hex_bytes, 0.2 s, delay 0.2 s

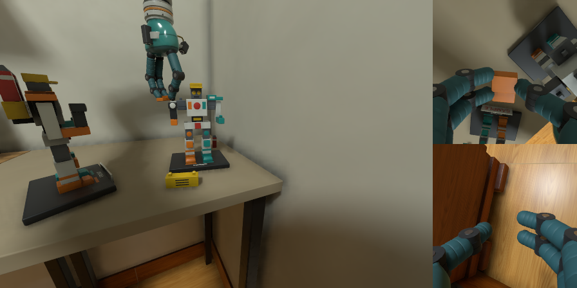R 171 663 -373, -17 78 -60, -57 42 71, 25, tips 0 -22 145, 12 21 147, -12 21 147. L -125 -13 388, -1 100 5, 82 4 -58, 20, tips 0 18 144, 12 -19 146, -12 -19 146. Base. Head 16 17. Camera 938, 0 29 96, 100 0 0

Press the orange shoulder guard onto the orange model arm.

800800800800800800CBD8008008008008008008008008008399247887FF80FB21F5F800800800800800800800800800800800800800800
